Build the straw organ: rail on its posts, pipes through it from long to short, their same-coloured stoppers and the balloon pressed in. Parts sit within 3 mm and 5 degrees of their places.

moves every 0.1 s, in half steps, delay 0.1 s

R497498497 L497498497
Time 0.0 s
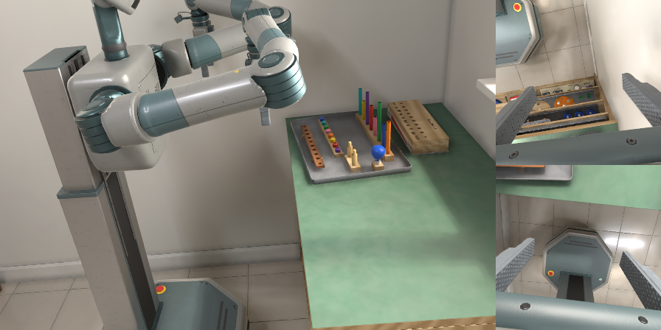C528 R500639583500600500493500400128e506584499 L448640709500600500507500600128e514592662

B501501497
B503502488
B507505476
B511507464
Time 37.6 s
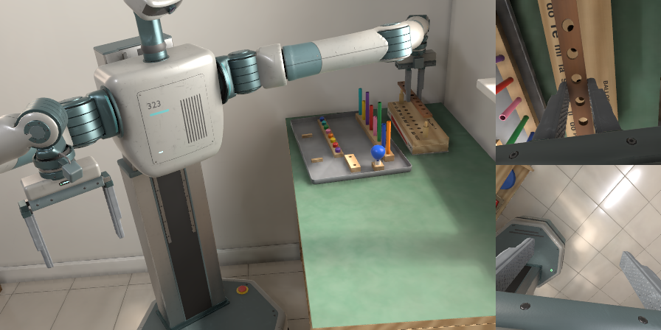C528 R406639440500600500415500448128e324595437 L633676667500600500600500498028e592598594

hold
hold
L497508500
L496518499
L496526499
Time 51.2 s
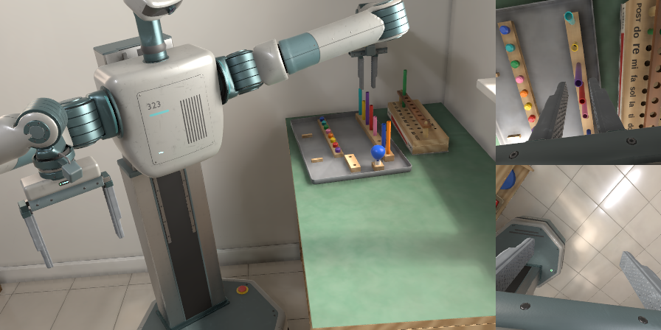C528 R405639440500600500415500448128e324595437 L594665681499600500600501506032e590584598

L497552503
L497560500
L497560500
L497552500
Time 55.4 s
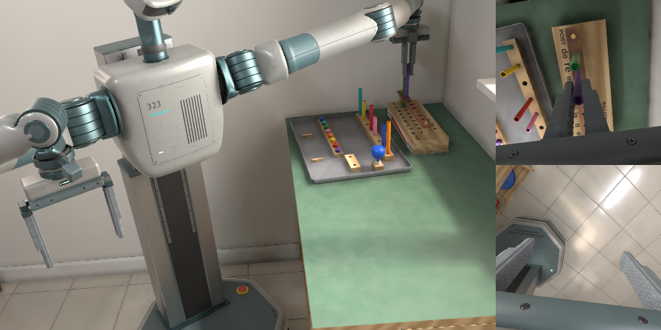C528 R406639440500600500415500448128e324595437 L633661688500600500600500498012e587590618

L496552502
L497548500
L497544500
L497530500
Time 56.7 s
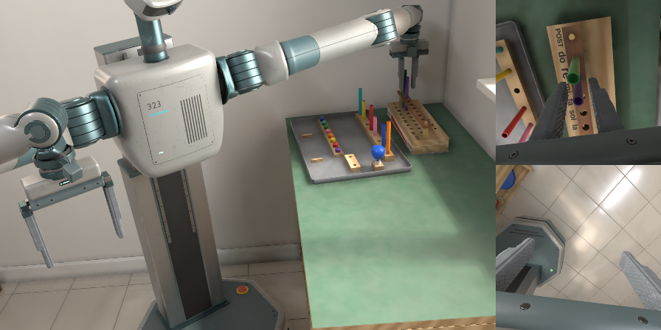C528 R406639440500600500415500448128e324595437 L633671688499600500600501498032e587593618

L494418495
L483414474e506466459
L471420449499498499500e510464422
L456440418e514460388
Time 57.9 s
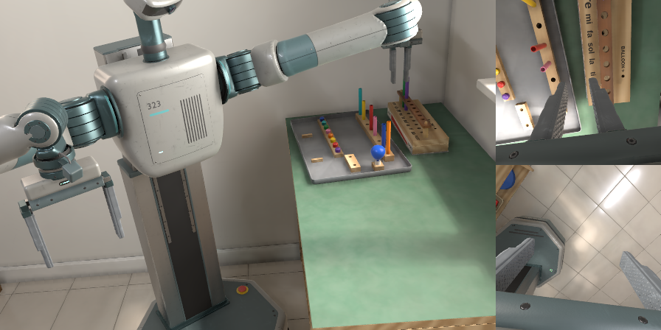C528 R406639440500600500415500448128e324595437 L614652649501600501600499502032e586579566

L439512389497496503500
L444518399
L450524410
L458530425500498503500
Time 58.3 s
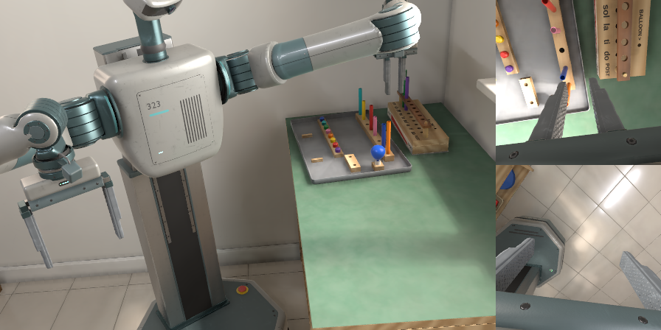C528 R405639440500600500415500448128e324595437 L604654630501600500600499504032e580579548

L467534439
L474540457499498501500
L483546471499498501500
L490548485
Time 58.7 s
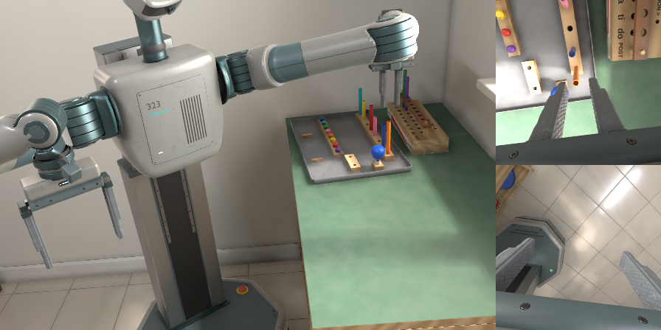C528 R405639440500600500415500448128e324595437 L599661620500600500600500505032e577582539

L496544493
L497528500
hold
hold
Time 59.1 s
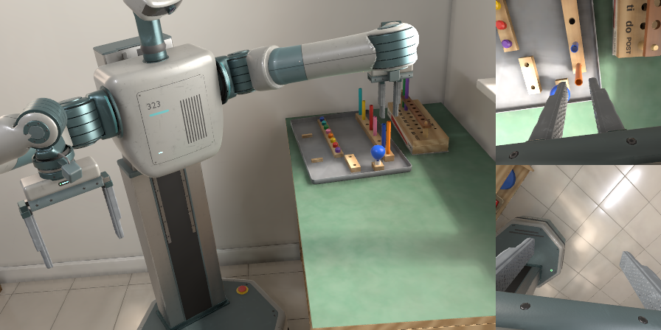C528 R405639440500600500415500448128e324595437 L598667618500600500600500506032e577586538

hold
L499516501
L500536500
L499554501
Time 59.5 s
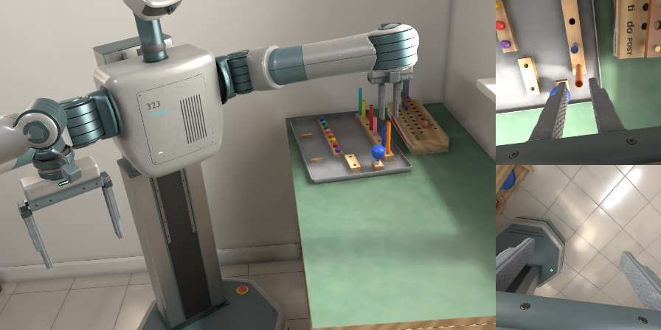C528 R405639440500600500415500448128e324595437 L598670618500600500600500506032e578587538

L500560500
L499560501
L499554501
L499536501
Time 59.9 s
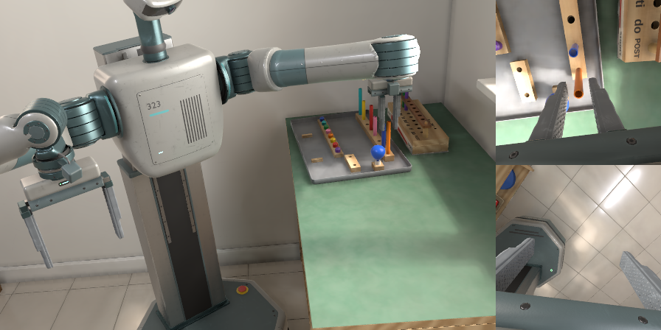C528 R405639440500600500415500448128e324595437 L598680618500600500600500506032e579593539

hold
hold
L499498501500500500468
hold
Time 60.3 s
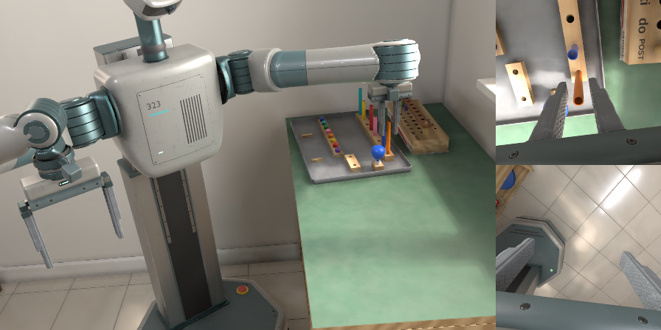C528 R405639440500600500415500448128e324595437 L598683618500600500600500506021e579594539

hold
hold
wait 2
L499480501
L499460501
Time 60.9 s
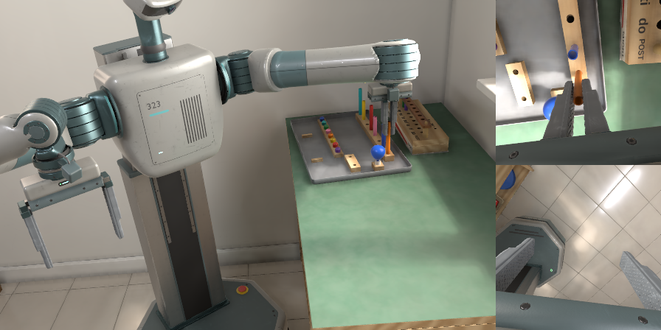C528 R405639440500600500415500448128e324595437 L598682618499600500600501506012e579594539

L500434503
L500414506
L506394514500502500500
L514382526500504500500
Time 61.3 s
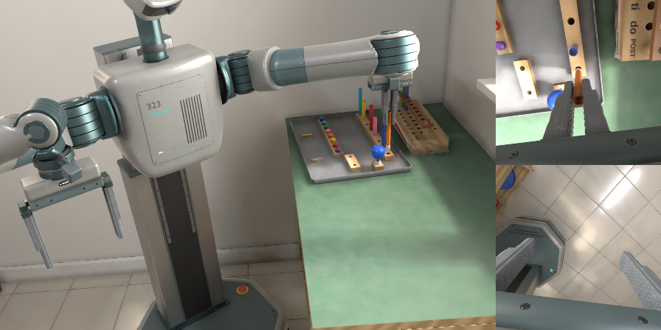C528 R405639440500600500415500448128e324595437 L599669619500600500600500506012e578587539

L523380546
L533388564
L543404583500502500500
L552422597500504500500
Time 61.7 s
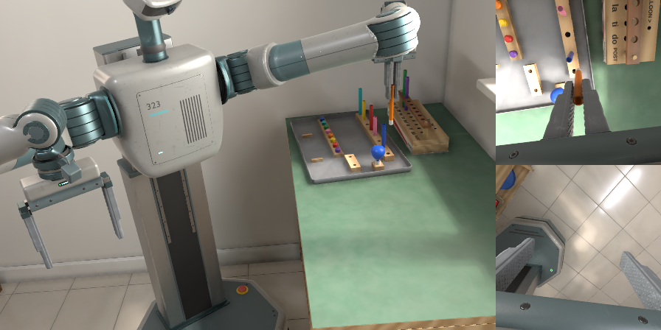C528 R405639440500600500415500448128e324595437 L604649628500600500600500504012e580577548

L558442608
L564456614499504499500
L564468617
L565474618500504497500
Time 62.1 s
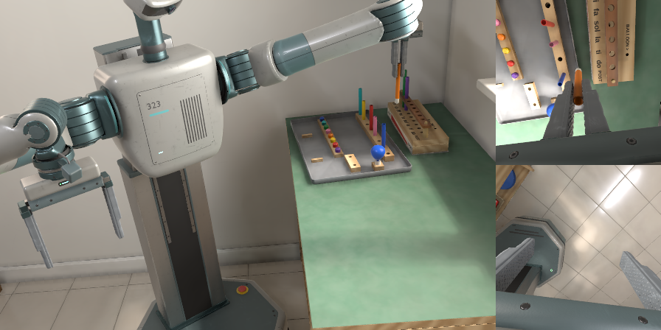C528 R405639440500600500415500448128e324595437 L614641647499600499600501502012e585573569

L565480618
L564486614
L558496605500502497500
L552506594500504497500
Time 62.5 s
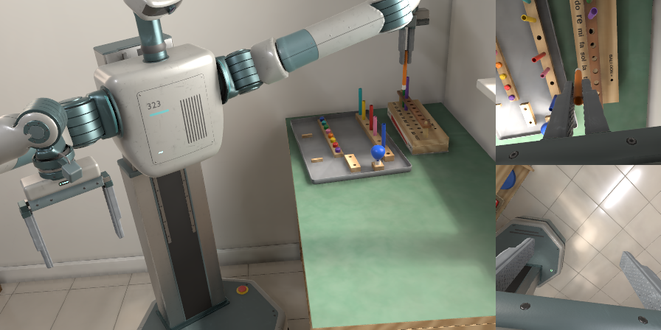C528 R405639440500600500415500448128e324595437 L625638666498600499600502500012e588575592

L542520578
L535532562
L524546544
L517556529
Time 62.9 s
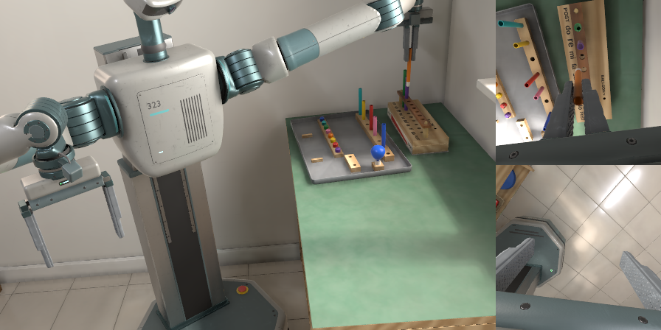C528 R406639440500600500415500448128e324595437 L632643678499600499600501499012e587580607

L509556517501502499500
L503550508
L497530503
L496514502
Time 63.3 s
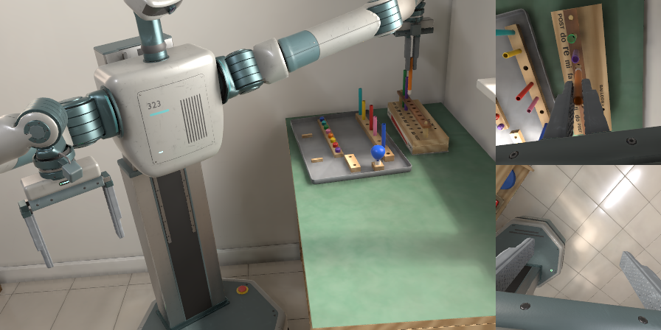C528 R406639440500600500415500448128e324595437 L633652680499600500600501498012e588584609

hold
hold
hold
L499508501
L499520501
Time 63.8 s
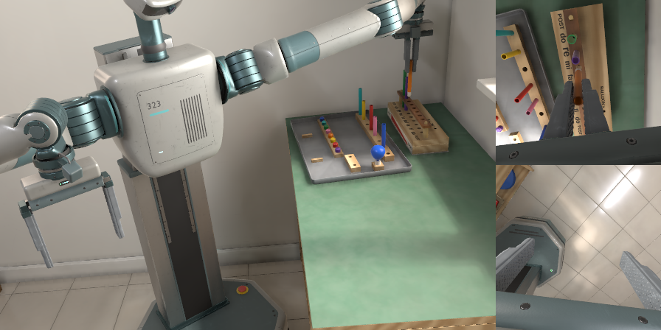C528 R406639440500600500415500448128e324595437 L633653680499600500600501498012e588584609

L497526500
L497528500
L497532500
L497538500
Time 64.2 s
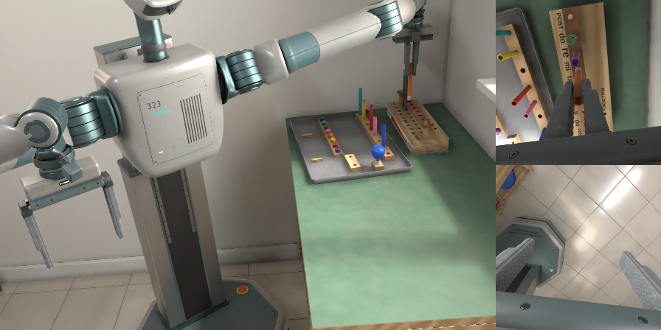C528 R406639440500600500415500448128e324595437 L633658680499600500600501498012e589586609

L497544500
L497550500
L497552500
L497552500
